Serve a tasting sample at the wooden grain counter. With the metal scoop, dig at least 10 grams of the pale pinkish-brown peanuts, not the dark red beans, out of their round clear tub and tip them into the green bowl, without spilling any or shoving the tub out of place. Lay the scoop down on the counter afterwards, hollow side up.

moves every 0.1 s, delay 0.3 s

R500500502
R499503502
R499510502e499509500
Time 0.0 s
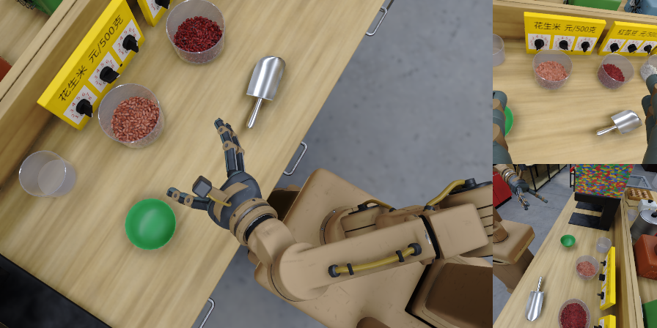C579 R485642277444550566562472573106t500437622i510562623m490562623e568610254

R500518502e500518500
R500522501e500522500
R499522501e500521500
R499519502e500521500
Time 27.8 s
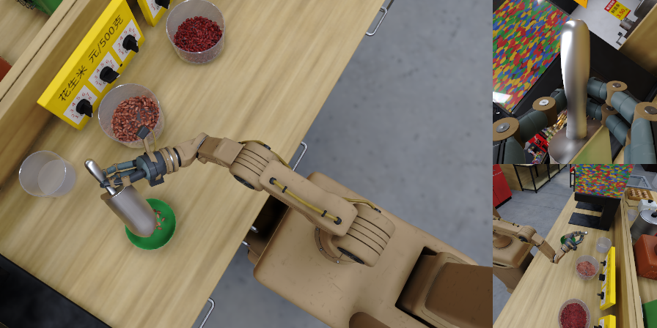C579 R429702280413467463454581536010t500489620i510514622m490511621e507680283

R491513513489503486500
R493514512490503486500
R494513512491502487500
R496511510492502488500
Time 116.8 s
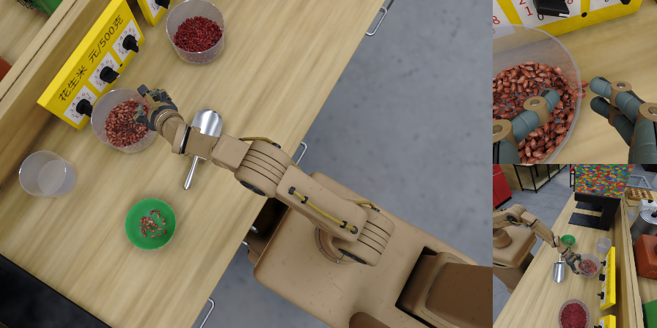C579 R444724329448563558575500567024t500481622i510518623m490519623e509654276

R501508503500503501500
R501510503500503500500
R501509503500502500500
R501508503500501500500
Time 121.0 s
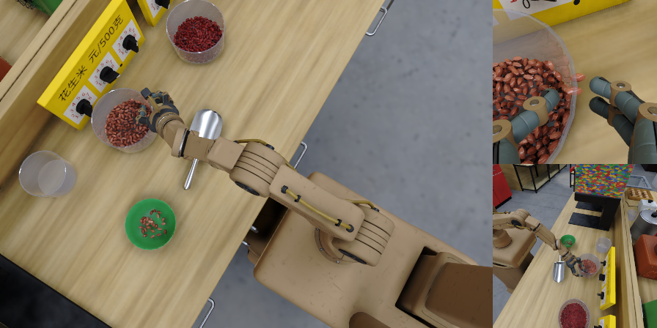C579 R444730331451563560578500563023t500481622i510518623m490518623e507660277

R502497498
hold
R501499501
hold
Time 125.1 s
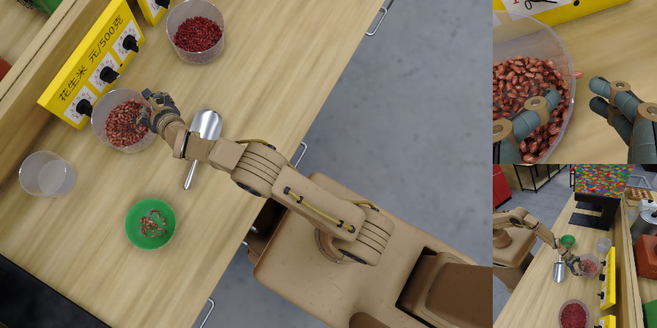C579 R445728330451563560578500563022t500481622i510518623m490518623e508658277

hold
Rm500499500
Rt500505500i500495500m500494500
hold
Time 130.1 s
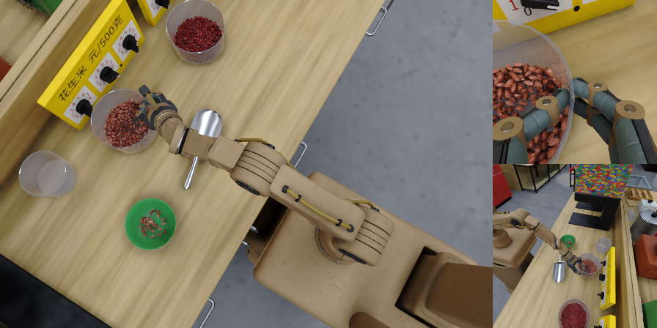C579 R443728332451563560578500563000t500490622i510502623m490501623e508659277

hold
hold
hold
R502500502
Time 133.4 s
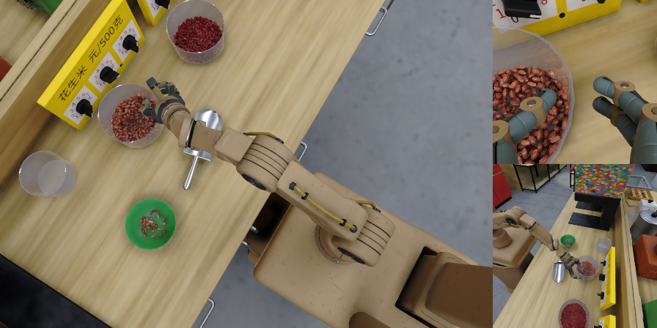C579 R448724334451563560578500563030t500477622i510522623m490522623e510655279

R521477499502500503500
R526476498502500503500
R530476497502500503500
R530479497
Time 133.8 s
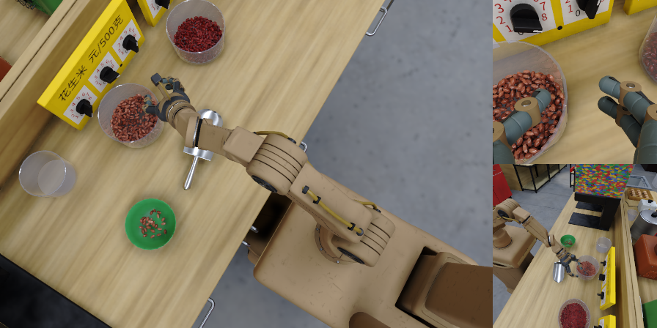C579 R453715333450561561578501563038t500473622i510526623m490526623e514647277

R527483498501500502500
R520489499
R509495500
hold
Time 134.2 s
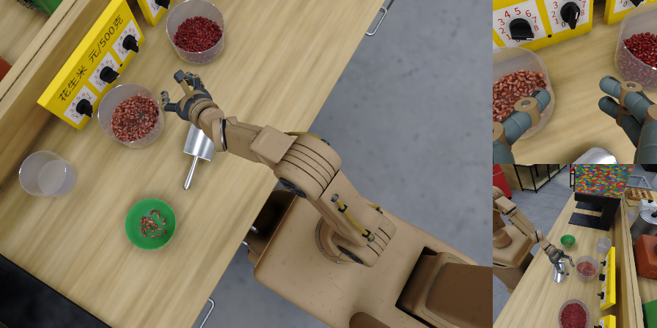C579 R465705331447557563578503563039t500473622i510526623m490526623e524636274

hold
hold
hold
hold
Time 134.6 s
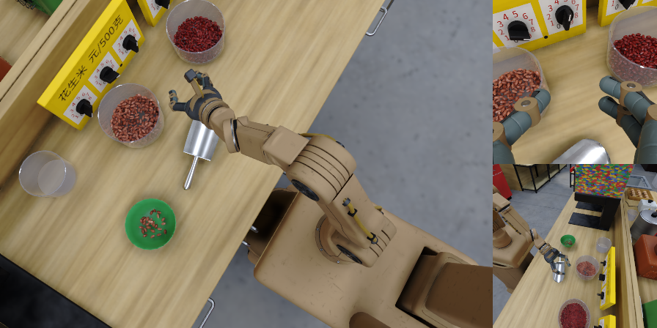C579 R469703331447556563578503563039t500473622i510526623m490526623e528633272

hold
hold
hold
hold
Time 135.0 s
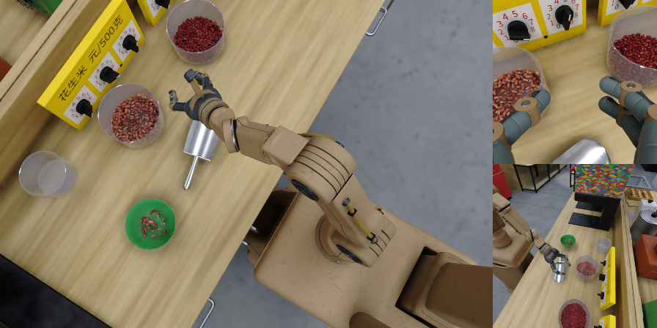C579 R469703331447556563578503563039t500473622i510526623m490526623e528633272

hold
hold
hold
hold
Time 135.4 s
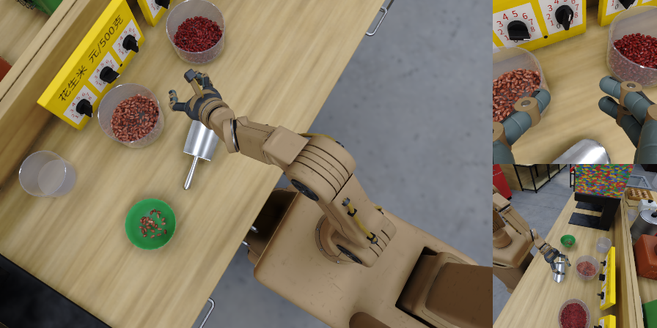C579 R469703331447556563578503563039t500473622i510526623m490526623e528633272

done
